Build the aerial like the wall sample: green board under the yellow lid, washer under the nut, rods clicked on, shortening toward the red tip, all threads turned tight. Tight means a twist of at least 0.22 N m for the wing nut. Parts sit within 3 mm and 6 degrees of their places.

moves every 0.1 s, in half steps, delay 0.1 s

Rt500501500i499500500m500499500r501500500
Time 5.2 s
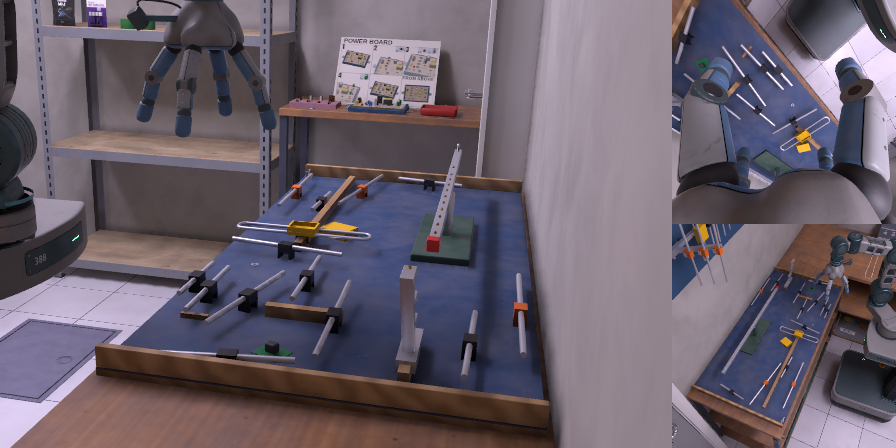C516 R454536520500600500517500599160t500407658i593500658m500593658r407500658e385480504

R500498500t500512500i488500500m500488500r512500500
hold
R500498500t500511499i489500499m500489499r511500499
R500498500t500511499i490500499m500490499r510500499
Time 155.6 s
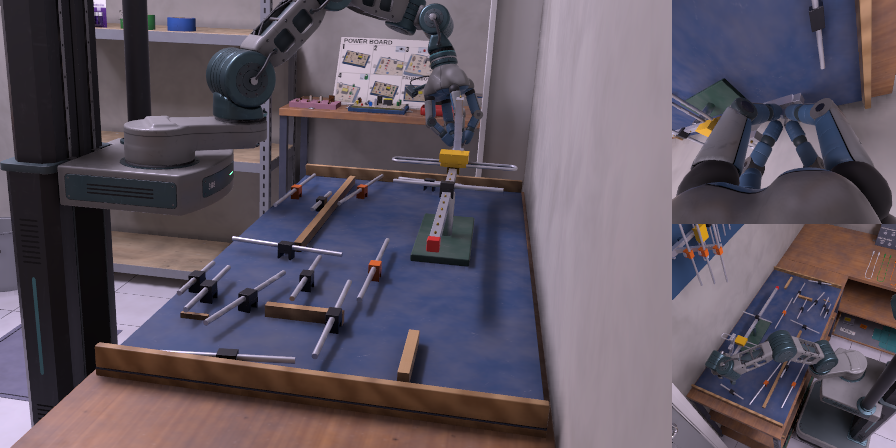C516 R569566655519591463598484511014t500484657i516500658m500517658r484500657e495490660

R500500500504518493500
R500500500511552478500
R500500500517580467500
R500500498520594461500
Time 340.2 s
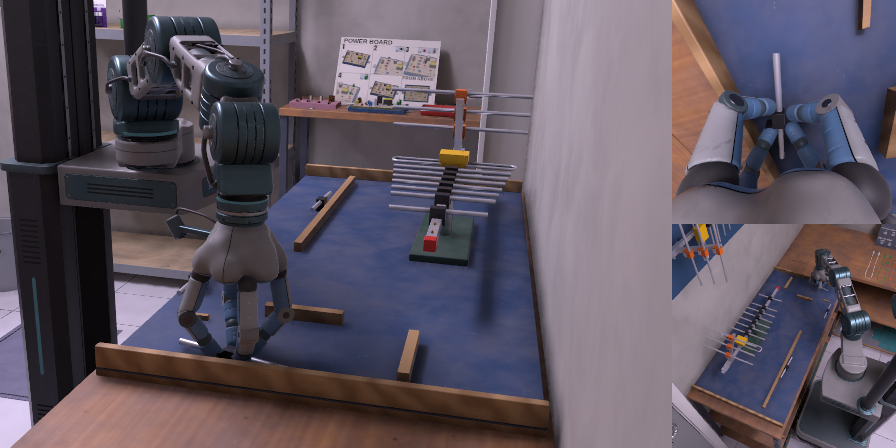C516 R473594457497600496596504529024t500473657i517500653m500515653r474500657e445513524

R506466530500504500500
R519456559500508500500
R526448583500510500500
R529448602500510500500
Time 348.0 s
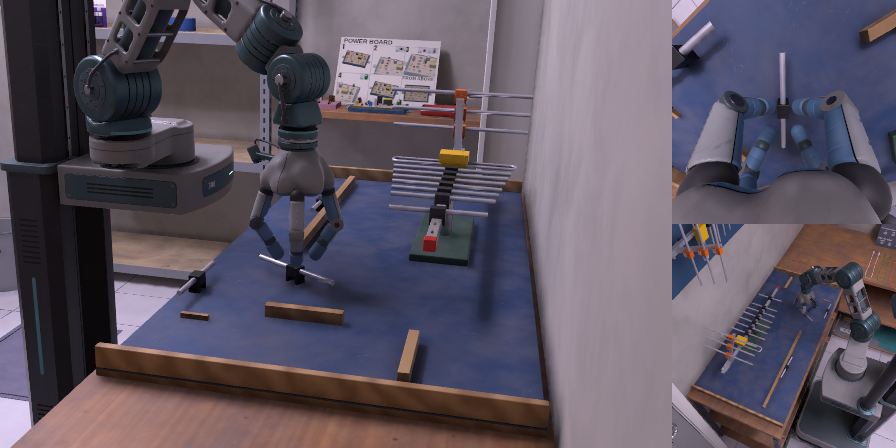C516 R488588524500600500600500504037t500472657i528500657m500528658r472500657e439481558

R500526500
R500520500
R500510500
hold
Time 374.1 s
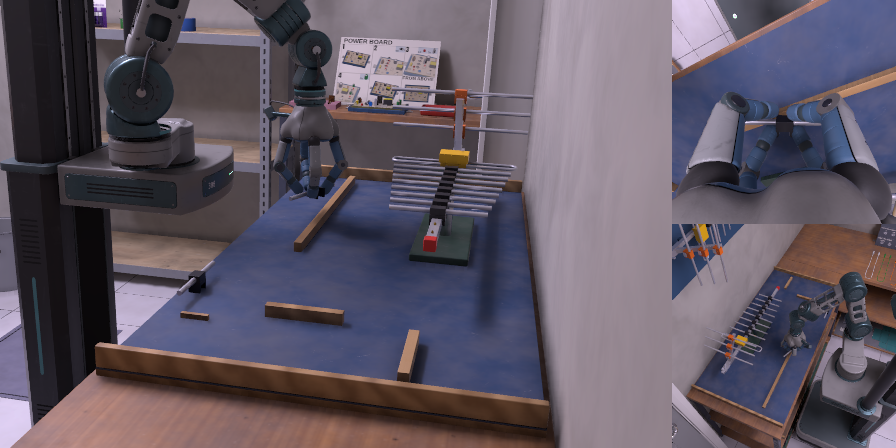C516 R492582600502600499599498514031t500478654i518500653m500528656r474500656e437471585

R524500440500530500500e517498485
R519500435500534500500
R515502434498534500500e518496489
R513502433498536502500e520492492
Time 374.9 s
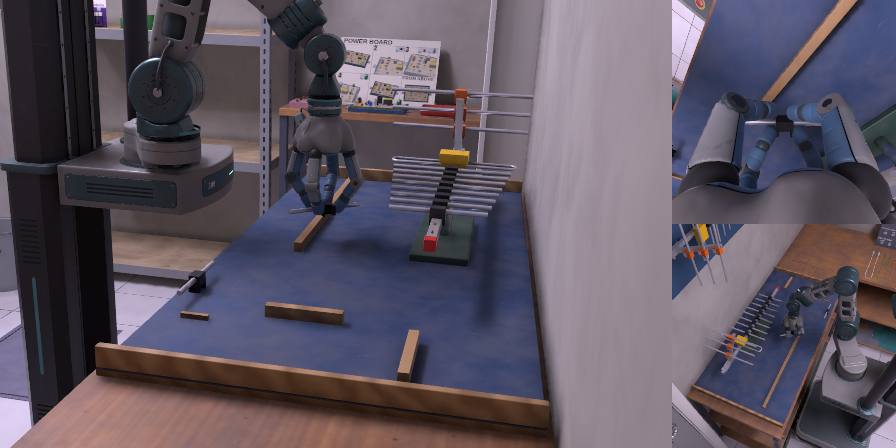C516 R497583574501600499594499467031t500478654i518500653m500528656r474500656e443470581

R496502458498532500500e509498504
R493502464500528500500e507498505
R491500472500524500500e507498507
R492502480498518502500e505498507
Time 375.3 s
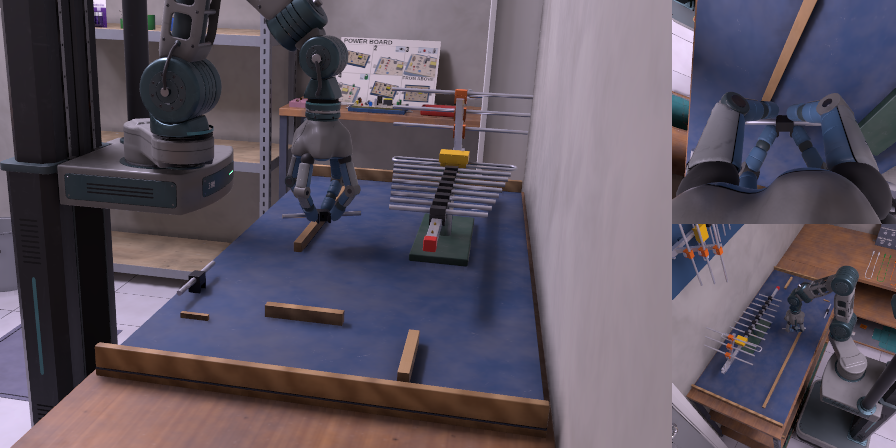C516 R496583566500600498584499447031t500478654i518500653m500528656r474500656e445469581

R495500485498514500500e503498505
R496500491500510500500e504500503
R499500496
hold
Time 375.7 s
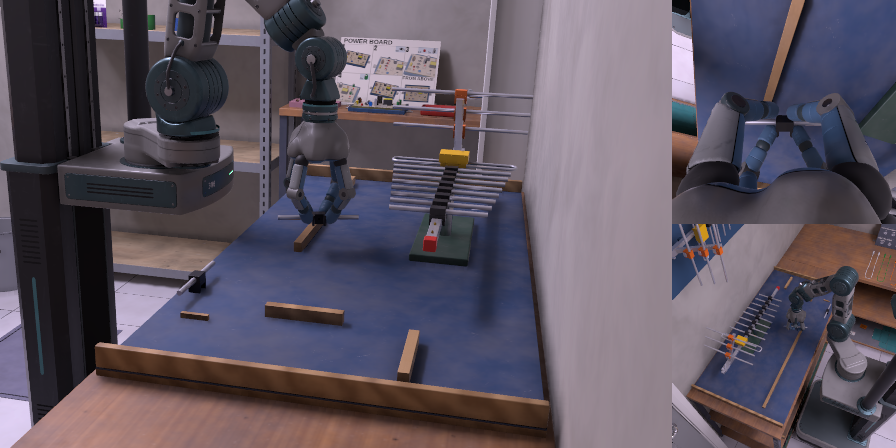C516 R495583563500600498579499439031t500478654i518500653m500528656r474500656e445469582

hold
hold
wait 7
R502502492498508502500
R504504482498518502500
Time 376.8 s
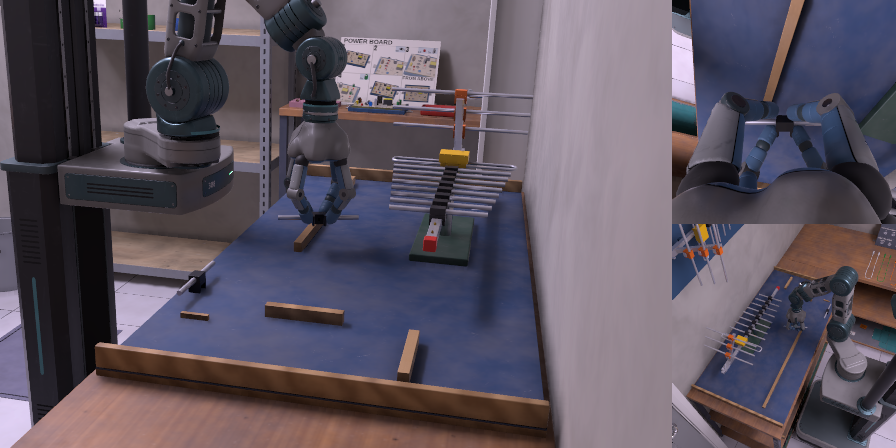C516 R495583562500600497578499437031t500478654i518500653m500528656r474500656e446469582

R509510467498534502500
R510516451496550499500
R509528436496564499500
R506534430496570501500
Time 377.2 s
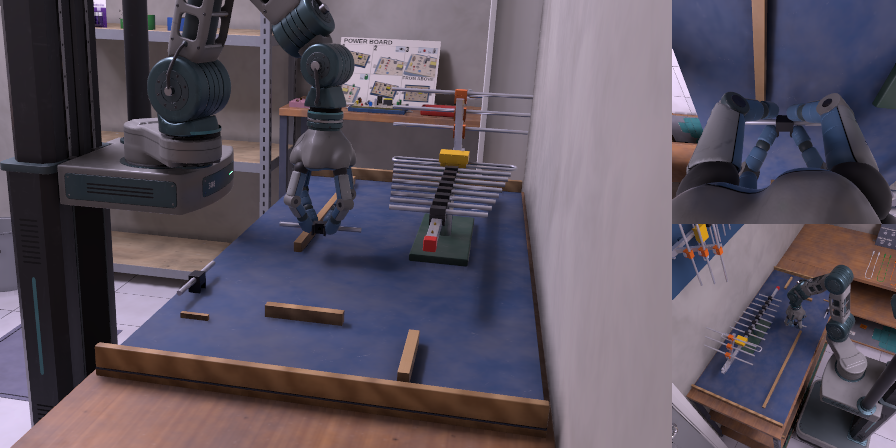C516 R497586555498600496558498418031t500478654i518500653m500528656r474500656e451470580

R502534441496568499500
R500528459496560497500
R500522478498542498500
R503516486498524498500
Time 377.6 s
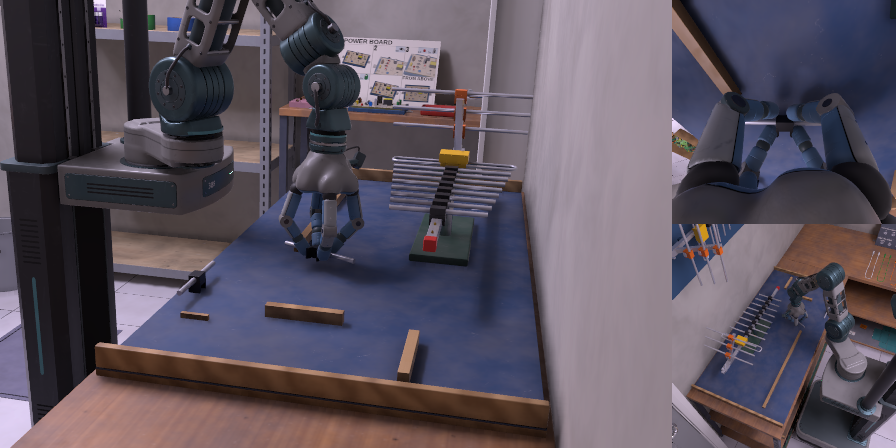C516 R497593543496600496514496401031t500478654i518500653m500528656r474500656e459473573

R501510494498510500500
R498502500500504500500
hold
hold
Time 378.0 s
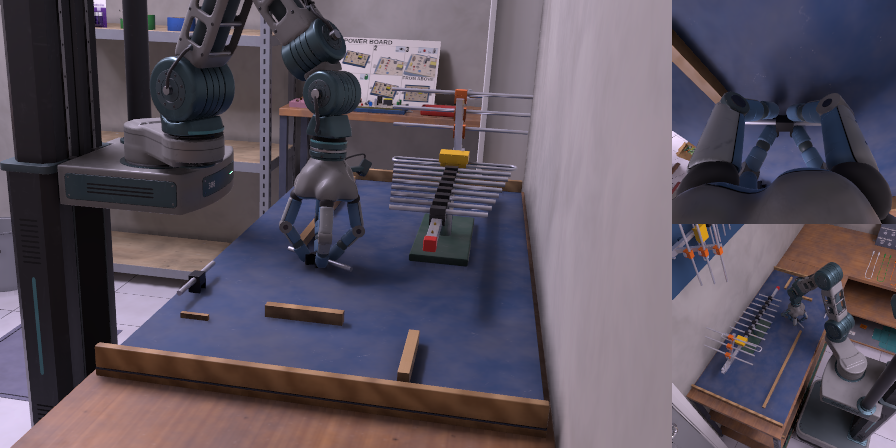C516 R497595542496600496506496400031t500478654i518500653m500528656r474500656e462475571

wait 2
R500502500t500499500i501500500m500493497r507500497
R500502500502500498500t500498501i503500501m500494498r505500498
R498498498510500490500i504500502m500496499r504500499
R495494493522500480500t500498501i504500502m500497499r503500499
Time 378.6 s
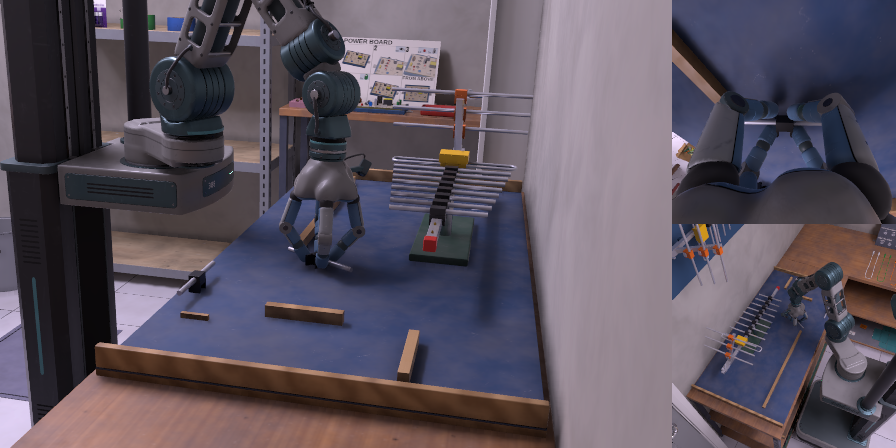C516 R497595542499600499506499400033t500476655i520500654m500528656r474500656e460474570

R492492490527500475500t500498501i504500502r502500499
R492494490529500475500t500498501i503500501m500497499
R493494493530498473500m500497499r502500499
R492494490530500473500t500499500m500498499
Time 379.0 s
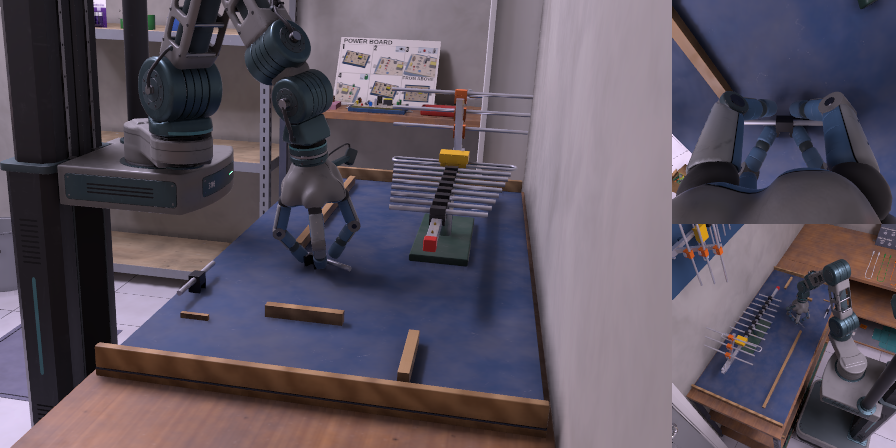C516 R496594541516597519508518402036t500474656i524500655m500529657r473500656e451476560

R490494488530500473500i501500500
R490496490530500473500r502500499
R490498490530500473500
R490498490530500473500
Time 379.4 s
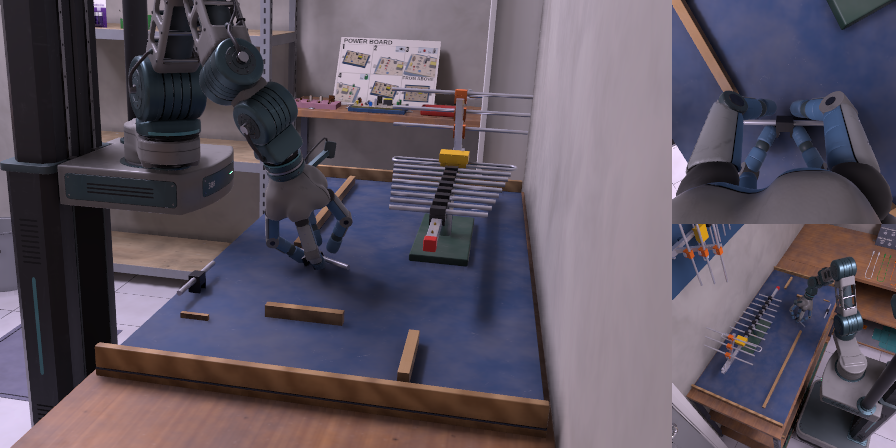C516 R495592540534586538513536408037t500473656i525500656m500529656r473500656e444481546

R490498490530500473500
R492500490530500473500
R492502490529500475500
R492504488527500475500t500499500
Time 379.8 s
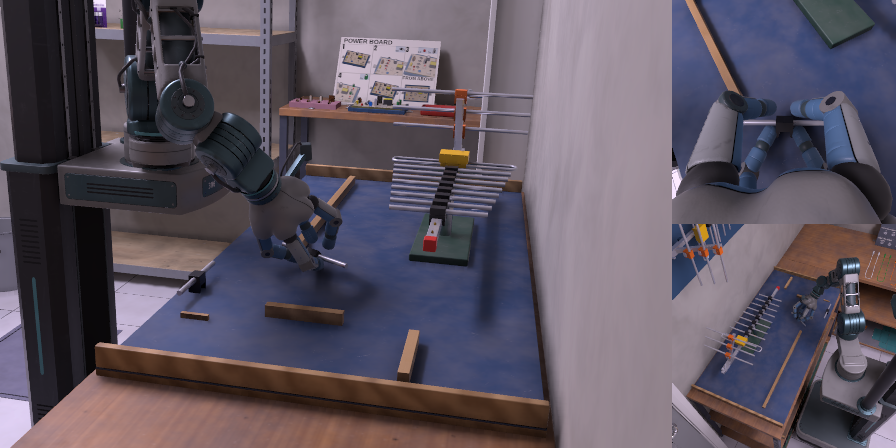C516 R493592538548568555521552417037t500473656i525500656m500529656r473500656e438493531

R492506490525500476500
R491508492522500480500i501500500
R495506497515502487500
R496504499507500493500
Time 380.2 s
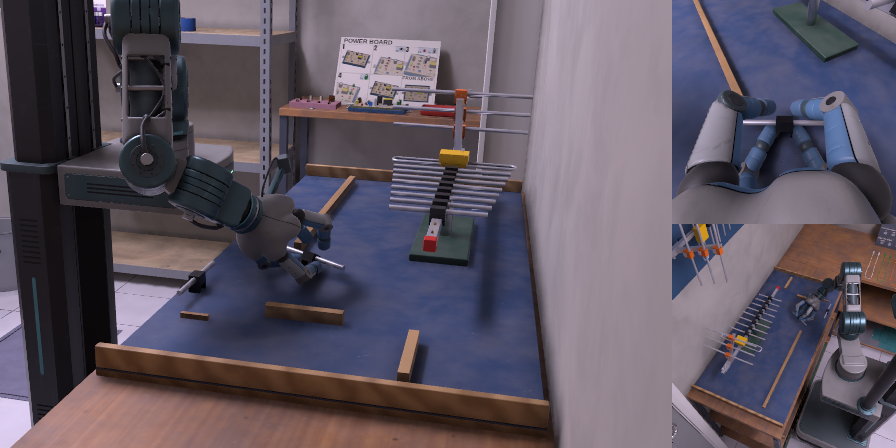C516 R492592536556553564529560425038t500473656i525500656m500529656r473500656e434504523

R496502497503500496500
R495502493m500498500
R495500493t500499501i501500501m500499500r500500501
R497498495t500497501i504500501m500502500r497500501
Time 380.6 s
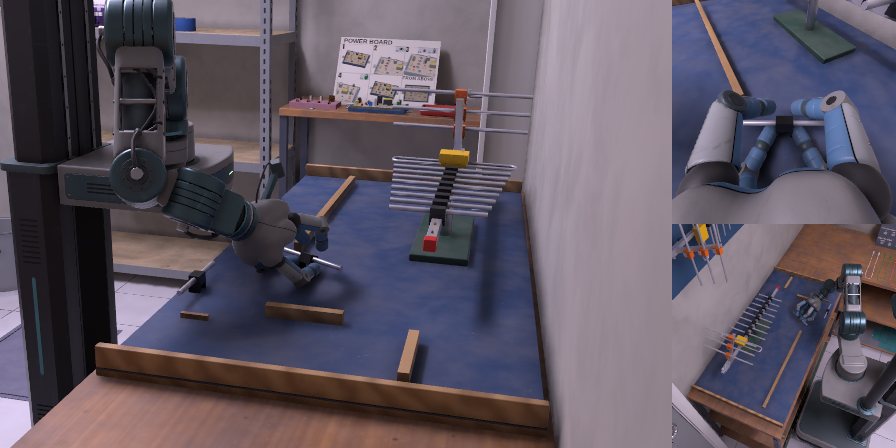C516 R491593536557550565530561427038t500472656i526500656m500529657r473500656e432508521

R497496495t500495501i506500502m500503501r495500501
R493496493
R488496489
R485496485i502500500
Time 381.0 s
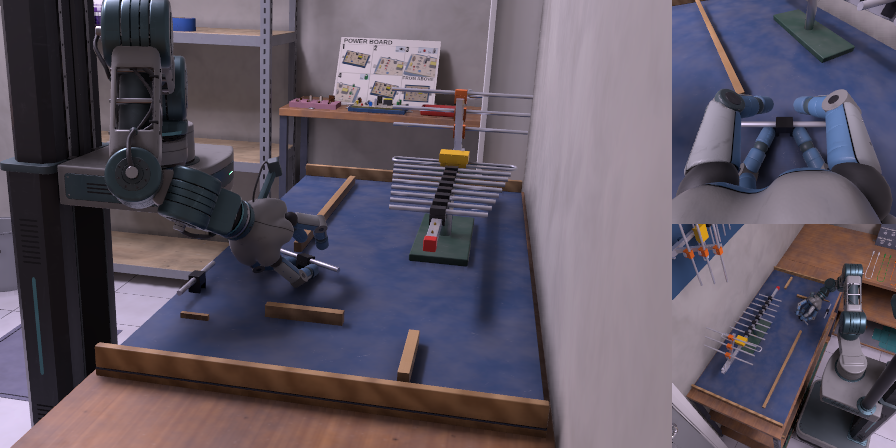C516 R490592534557550565530561427046t500467657i531500658m500532658r468500657e431508520

R484490480498500502500
R484484480497500504500
R488472487493500507500
R493464493490500510500
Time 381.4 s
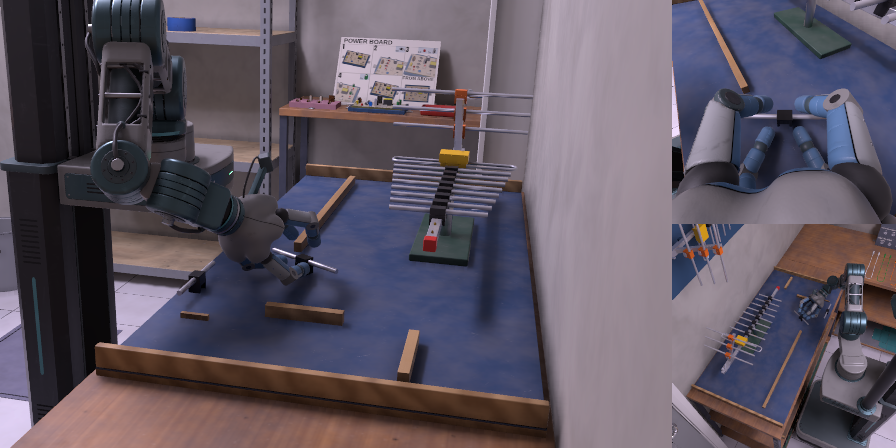C516 R486588530556553563528560425046t500467657i532500657m500532658r467500658e428505521

R498474500493500507500
R500490500495500503500
hold
R500500500500500500500
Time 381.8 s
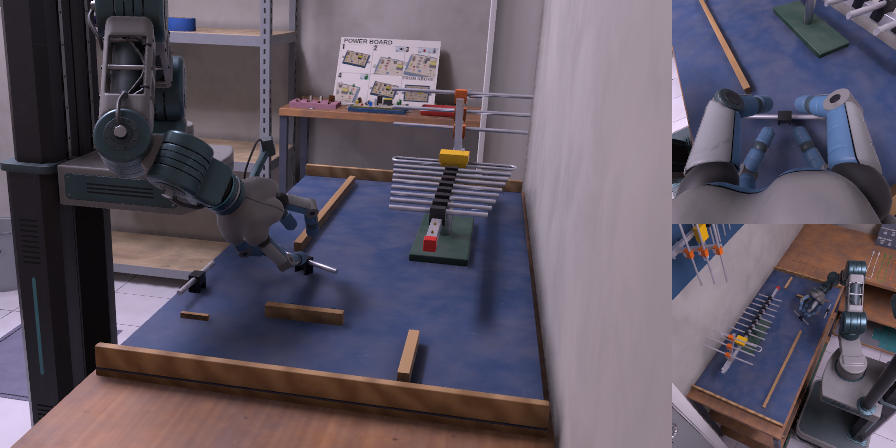C516 R486585530554558561526557422046t500467657i533500657m500532658r467500658e429499525

Rt500505500i495500500m500496500r505500500
R500498498497494495500t500502500i496500499m500495499r504500499
R500496498490488488500t500504500i496500500m500497500r504500500
R500494500480478476500t500502499i496500499m500495499r504500499
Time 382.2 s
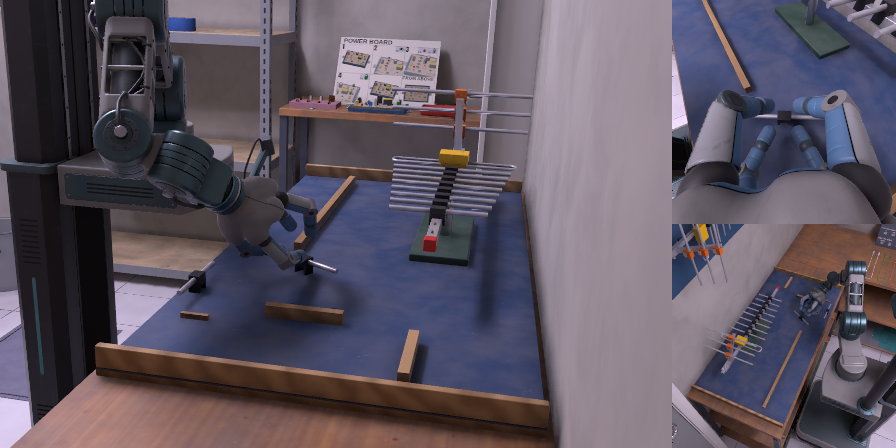C516 R486585529554558561532554422039t500470657i529500657m500528657r471500657e429500524

R500492502469470469500t500499500i501500500m500500501r499500500
R502492502462468476500t500502500i497500499m500495499r504500499
R504494503459470490500t500499500i501500500m500501500r499500500
R503496505458470496500t500502499i496500499m500496498r504500499e511448547
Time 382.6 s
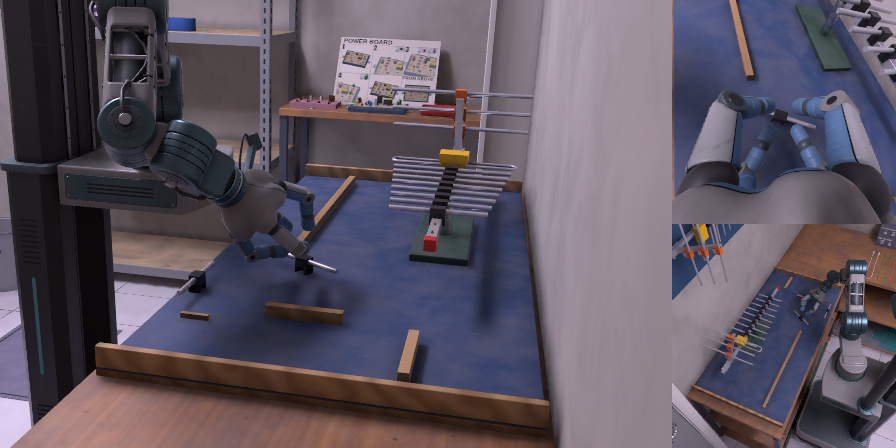C516 R486584530552562559554530421035t500472657i527500657m500526657r473500657e429497526

R503496505458470498500t500500501i501500501m500503500r499500501
R503496505457470500500t500500501
R507498507459468502500m500503501r498500501
R509500508458466504500
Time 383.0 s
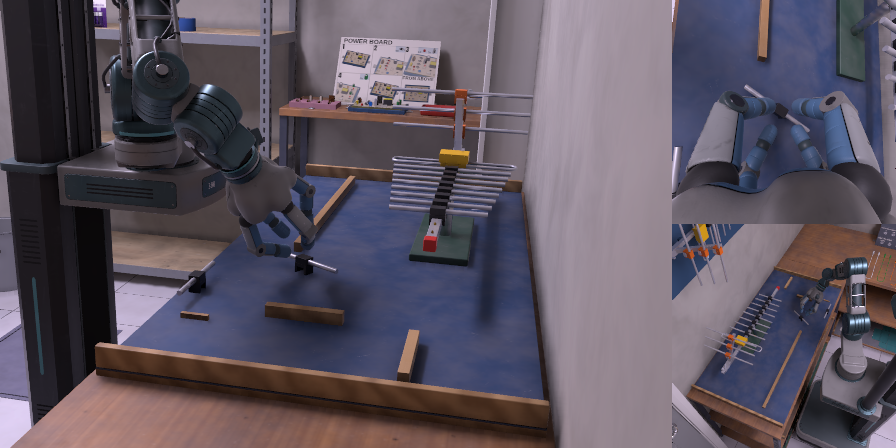C516 R487584530541578547571505430037t500472658i527500657m500527657r473500657e432486537

R507500507460464504500
R506500509464462505500
R508500510467462504500
R511500508468462506500
